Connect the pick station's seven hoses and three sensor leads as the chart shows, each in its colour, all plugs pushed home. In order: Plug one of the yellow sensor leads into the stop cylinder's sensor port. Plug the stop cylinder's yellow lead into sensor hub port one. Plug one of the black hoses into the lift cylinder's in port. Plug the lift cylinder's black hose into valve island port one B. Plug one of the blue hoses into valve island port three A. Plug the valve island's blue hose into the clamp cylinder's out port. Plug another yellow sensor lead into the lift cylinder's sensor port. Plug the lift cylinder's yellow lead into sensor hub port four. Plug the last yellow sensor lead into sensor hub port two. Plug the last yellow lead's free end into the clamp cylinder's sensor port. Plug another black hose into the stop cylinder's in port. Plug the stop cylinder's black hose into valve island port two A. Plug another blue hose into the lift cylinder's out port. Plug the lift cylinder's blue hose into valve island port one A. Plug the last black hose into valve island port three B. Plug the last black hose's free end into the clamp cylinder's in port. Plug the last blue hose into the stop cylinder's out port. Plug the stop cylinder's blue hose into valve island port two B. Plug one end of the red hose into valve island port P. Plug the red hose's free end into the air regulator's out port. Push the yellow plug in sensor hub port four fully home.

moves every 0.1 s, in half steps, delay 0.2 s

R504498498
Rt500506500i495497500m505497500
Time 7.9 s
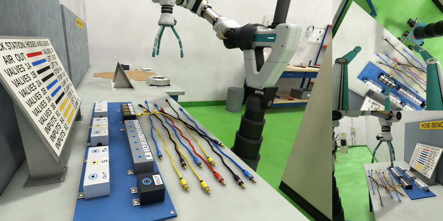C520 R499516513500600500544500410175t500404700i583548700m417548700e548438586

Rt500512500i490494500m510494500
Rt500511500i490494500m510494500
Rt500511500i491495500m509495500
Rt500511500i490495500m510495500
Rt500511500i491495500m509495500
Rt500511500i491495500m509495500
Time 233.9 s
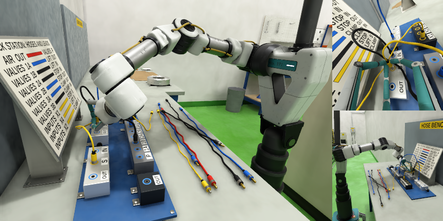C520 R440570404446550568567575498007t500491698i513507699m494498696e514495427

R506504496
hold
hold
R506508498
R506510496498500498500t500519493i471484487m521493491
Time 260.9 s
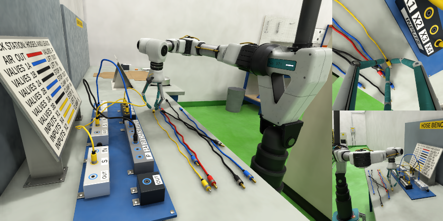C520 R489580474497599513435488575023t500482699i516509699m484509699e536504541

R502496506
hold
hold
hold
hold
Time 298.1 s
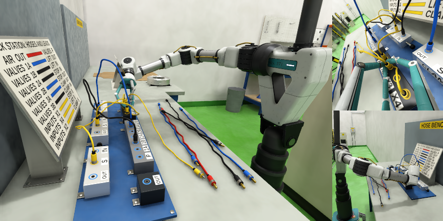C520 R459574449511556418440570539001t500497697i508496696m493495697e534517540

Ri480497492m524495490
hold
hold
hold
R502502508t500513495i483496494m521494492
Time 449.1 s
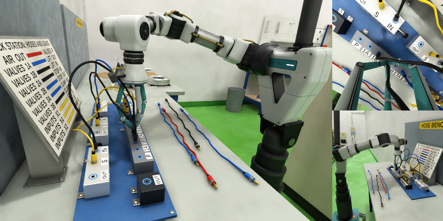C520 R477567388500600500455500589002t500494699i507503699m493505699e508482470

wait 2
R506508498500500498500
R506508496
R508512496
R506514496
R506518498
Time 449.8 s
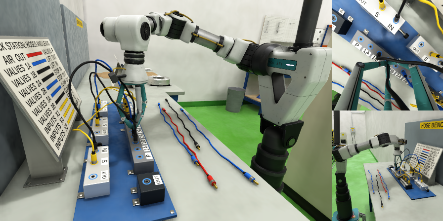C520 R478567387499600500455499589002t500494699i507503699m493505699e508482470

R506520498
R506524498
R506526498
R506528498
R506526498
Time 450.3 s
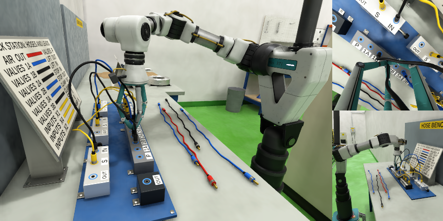C520 R478567387499600500455499589002t500494698i507503699m493505698e508482470

hold
hold
R506512498t500538480i453474468m546472469
R508504498498500500500t500526487i465481479m534479480
R512500501491500518500t500502497i491496494m509494495e508480540
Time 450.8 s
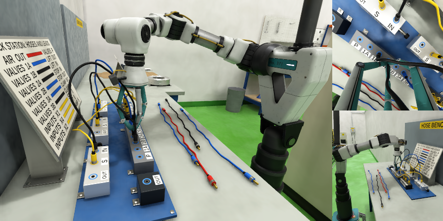C520 R478569387499600500455499589002t500494698i507503699m493505698e507483470

R518498505478500541500t500485501i511507500m489505501e518458571
R525496511466500566500t500482502i514509501m486507502e531438596
R531494516455500584500t500483502i515510502m484508502e541428596
R535494516453498590500t500495501i506504501m494503501e538436572
R537498512453496588500i500500501e522466539
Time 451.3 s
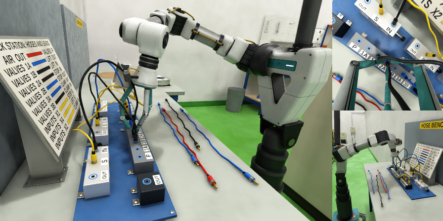C520 R478569388475596490456498590030t500478699i518511699m482511699e510477478

R538496506458496578500t500502500i498499500m502499500e503494510
R540482506467498554500i499499500e500500506
R546464510t500497500i503501500m498501500
R555446521t500491500i508504500m493504500
R566438532500500502500t500490500i509505500m491505500
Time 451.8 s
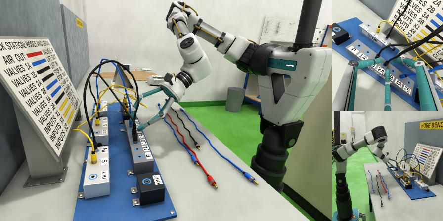C520 R482566389432565466455499589035t500476700i521512700m479512700e514470486

R578428538504500494500
R586416543509500484500e557438561
R590404545518502471500e566434576
R588400539522504459500t500504500i496498500m503498500e566442570
R571424516518514461500t500510500i492495500m508495500e545452522
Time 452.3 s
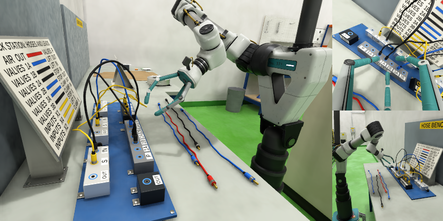C520 R496552396433566466455500589056t500465700i530517700m470517700e520462493

R553454489512528467500t500513500i489494500m511494500e520458463
R538484466509548472500t500511500i490494500m511494500e501460400
R533496452507564472500t500507498i491495498m508495498e495466368
R535502446505574472500t500519493i476486490m524486490e493476361
R535504446504578470500t500505499i494497498m506497498e493490371
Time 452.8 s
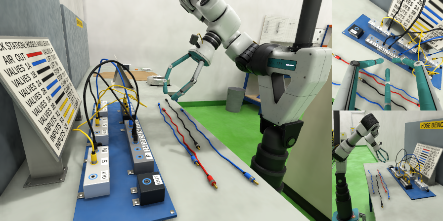C520 R508542399445582481467500594030t500479700i519511700m481511700e529451493

R535506448500578470500t500510498i488493496m512493496e492502389
R531508452498580472500t500490504i511507505m490507505
R531508454494578472500
R531512454489578473500
R530522456485578475500
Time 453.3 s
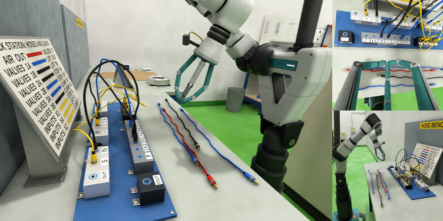C520 R515544391461592508520500598002t500491697i506503696m494503696e527448467

R530540456483578475500m499500500
R528562457481578477500e474540471
R530582460479578479500
R530596462477580483500
R532602464477576485500
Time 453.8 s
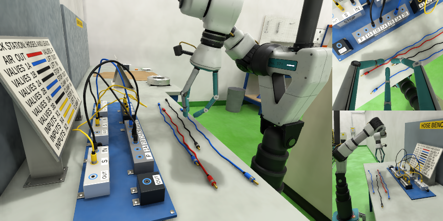C520 R522552381487598514572500570023t500482700i516509700m485509699e523454457

R528604469479564489500
R523600477482548493500
R515584487488530495500
R510562493
R506538496
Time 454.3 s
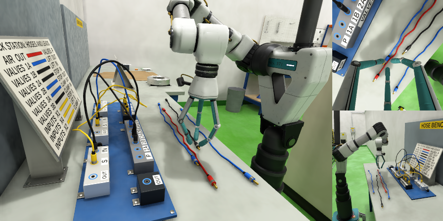C520 R528571375499600503594500533023t500482700i516509700m484509699e518463453

R504516498498502500500
R504504498
hold
hold
R501500488514500505500
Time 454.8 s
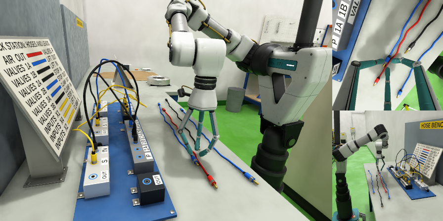C520 R529579374501600500596499526023t500482700i516509700m484509699e516467452

R501500478530500510500
R502502464545500514500e550496360
R504502458555500517500e563510337
R504504454559500519500e561542335
R504504454561498519500e553582341
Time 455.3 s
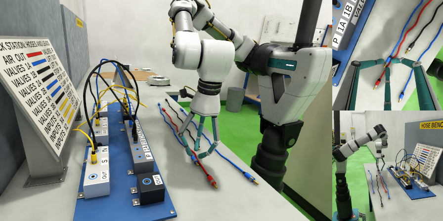C520 R528580372496599516597499526023t500482700i516509700m484509699e519466441

R502510456561498519500e550608352
R502514460557498519500e551620365
R505520472541500514500e539604402
R507524484524500509500e521578443
R504524496e503548480
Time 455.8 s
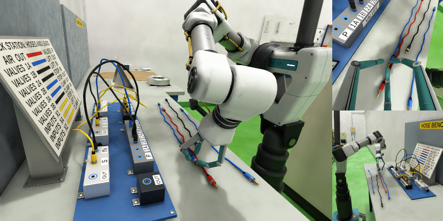C520 R527581365485583554596500527023t500482700i516509700m484509699e530481410

R504520502e494534494
R510512505e492522502
R514506507e494512502
R520500507
R524500507m497500501
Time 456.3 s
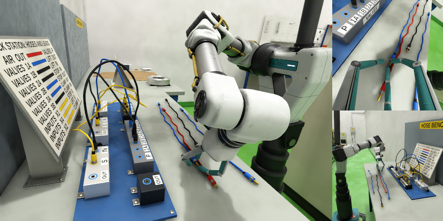C520 R528585365483579560596500527022t500482700i516509700m486509699e532492403

R526500507
R526498507
R526498507m498501500
R524496507m498502500
R518490505
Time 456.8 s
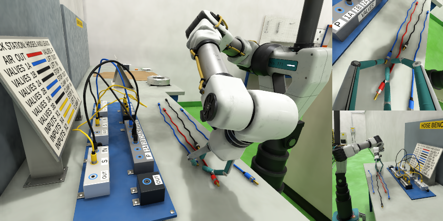C520 R532585366483579559596500527023t500482700i516509700m484508700e531491404

R508480504
R498468506490500497500
R489462511478500493500m501500500
R483468523461500488500
R480478533447500485500
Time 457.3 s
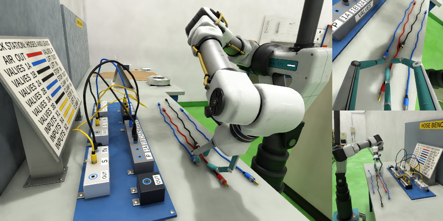C520 R535583367483579559596500527025t500482700i516509700m483510700e531489405

R478486539439500483500
R480490539437500481500
R482492535441500481500
R484494531449500483500
R491496524461500488500
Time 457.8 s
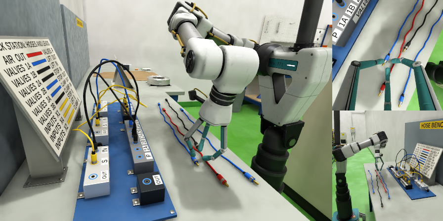C520 R531580371492597524596501527024t500482700i516509700m484510699e516480431

R493498516472500493500
R498498508484500495500
hold
R502498498
hold
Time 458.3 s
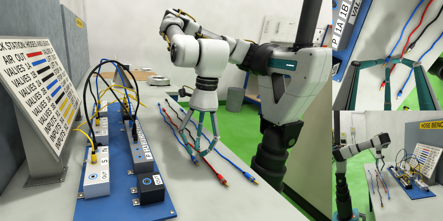C520 R529579374499600501596501527024t500482700i516509700m484510699e509482455

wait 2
R502508500t500498500i502501500m499500500
R502516500
R502526500i501501500
R502530498500500498500
R504530498
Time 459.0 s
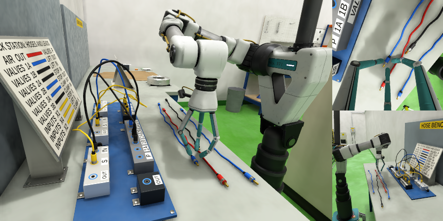C520 R529581374500600500596500527027t500480700i517510700m483510699e508483456

R504526498
R502520500
R502514500
hold
R502504498
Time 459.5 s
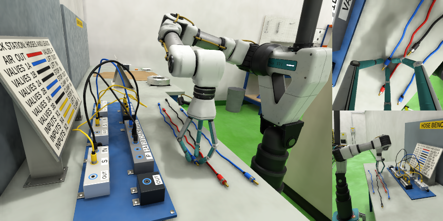C520 R529586374501600500596499527027t500480700i517510700m483510700e507487455

hold
Rm499501500
hold
hold
Rt500505500i496497500m504498500
hold
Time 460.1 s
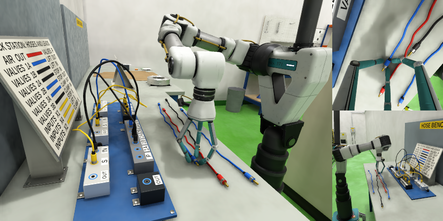C520 R529587374500600500596499527027t500480699i517510699m483510699e507487455

Rt500505500i496497500
Rt500500501i496498500m504498500
Ri499500500m504497500
Rt500502499i498499499m501499499
Rt500508497i491494497m506495497
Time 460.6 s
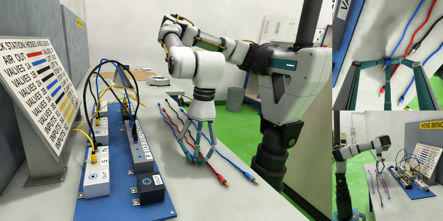C520 R529587374500600500596500527020t500484700i514508700m486509699e507487455

R502504500500500500500t500515495i484489493m514491494
R504502500t500518494i482488492m518488492
Rt500516494i489489494m512489494
R504500502492500498500t500517494i493488496m508489496
R502500506476500493500i494488496m507488496e488516567
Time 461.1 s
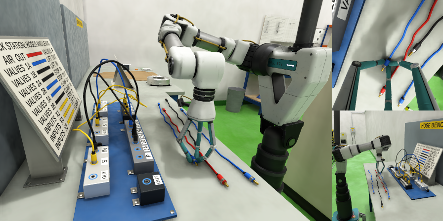C520 R529587374500600500596500527008t500485699i505506697m495506697e507487455

R499498510463500488500i494487496m507487496
R497498514453500485500
R497498514451500485500m506487496
R497498514449502485500
R499500512449500485500i488492495m512490494
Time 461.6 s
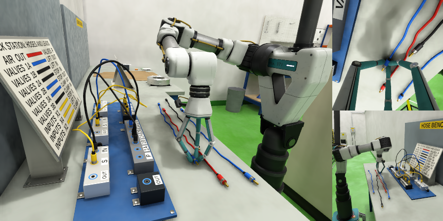C520 R529587374505599484596500527005t500486698i505504696m495505697e505491468

R499500512449500485500
R499502510449500485500
R499502510449500485500
R500500508459502488500i490489494m512488493
R500490504472502493500
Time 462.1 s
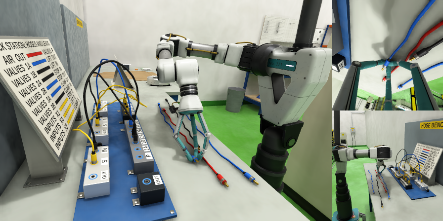C520 R529586374514586451596500527007t500485698i504505697m495507697e507505495

R502474500492500498500e511498525
R502456494512500505500e493454482
R505442490526500507500i491487495m512489494e484424453
R505438488534500510500e481412435
R504448492530500510500
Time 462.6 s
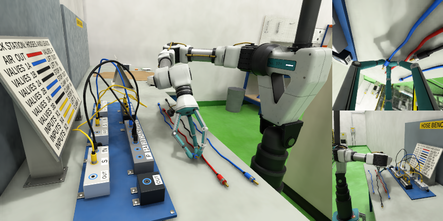C520 R529583375517576438596500527007t500485698i504506696m496507697e511512506

R504466496522500507500i490486494
hold
hold
Ri491485494m511490494
hold
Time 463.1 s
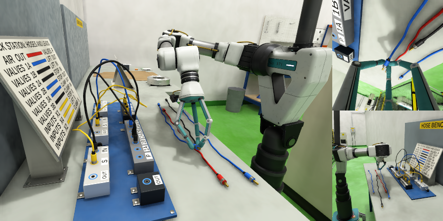C520 R529575374513586451596500527007t500485698i505506697m496507697e508498496

hold
R502498498
R501486488504498500500t500524491i483480489m518486490
R498464470516492505500t500527489i479477486m522483487
R495430444531484512500t500528489i478477485m522483487
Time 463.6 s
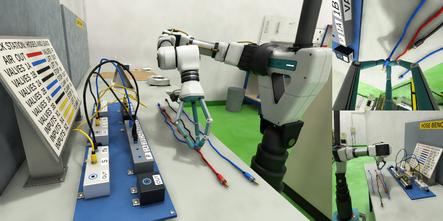C520 R529575374513587452596500527007t500485699i505506697m496507697e508498496

R492396417547476519500m523482486
R483382403559468525500
R467388400563460529500i479477486
R447408409562454533500
R428430424558450537500
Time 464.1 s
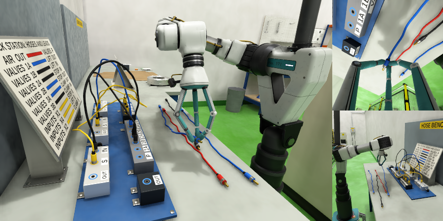C520 R526562365510596474593500538006t500485699i505505696m497506696e507484471

R415448439556448541500
R408462455554450547500
R407478475553458553500
R410494499555468561500
R407510525553478563500
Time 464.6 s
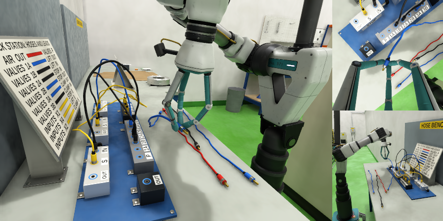C520 R510549353488598515575499566006t500485699i505505696m498506696e520472431

R399524551551488563500e550500431
R388536570547498559500
R383544586539506550500
R381548594532510540500e474554495
R380550602523512527500e453558521
